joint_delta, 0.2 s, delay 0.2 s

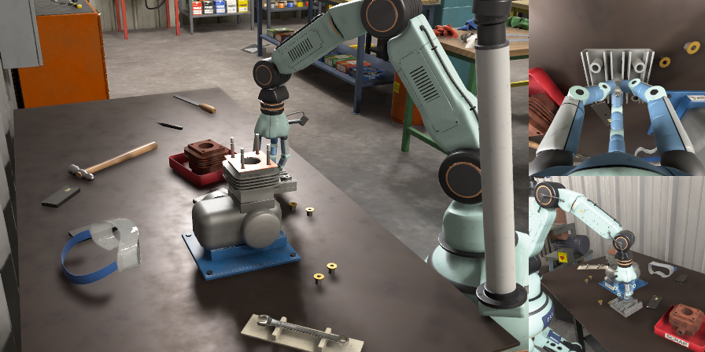R joints 15 18 98 3 54 -118, 460 -121 88, 0 0 -100, -20 98 0, 6, tips 0 -10 146, 10 6 146, -10 6 146. Torso joints 207. Base. Camera -22 1242 711, 32 -86 -41, -94 -34 0

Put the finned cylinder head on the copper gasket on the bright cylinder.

R458433441488624551502t500518489i477485483m522487484 B500500500
